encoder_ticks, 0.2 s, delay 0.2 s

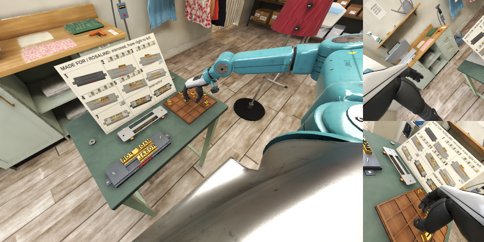R joints 90 80 -104 104 85 -34 -1, 472 -385 66, -1 1 -100, 90 43 0, 26, tips 15 26 124, 23 68 125, 7 67 125. L joints 104 56 -51 94 75 -105 30, 503 353 420, 0 0 -100, -100 0 0, 96, tips 15 12 123, 21 -106 124, 4 -106 125. Torso joints 331. Base. Head -38 52. Camera 119 -46 520, 49 -38 -79, -61 -79 0
3070,2960,867,3237,3011,1661,2041,26,15,26,124,23,68,125,7,67,125,3232,2689,1472,3116,2900,853,2390,96,15,12,123,21,-106,124,4,-106,125,331,0,0,2048,1618,2639

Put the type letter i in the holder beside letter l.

3117,2966,814,3232,2713,1602,2536,26,15,27,124,23,68,125,7,67,125,3232,2689,1472,3116,2900,853,2390,96,15,12,123,21,-106,124,4,-106,125,331,0,0,2048,1619,2638
